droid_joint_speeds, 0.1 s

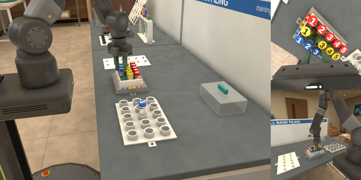R joints -35 42 113 0 24 -11, 392 151 85, 0 0 -100, 71 -70 0, 35. Torso joints 525. Base. Camera 288 -889 502, 14 88 -46, 98 -18 -3

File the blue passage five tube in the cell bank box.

[0.06, -0.27, -0.01, 0.00, 0.27, -0.06, 0.68, 0.000, 0.000, 0.000, 0.00]
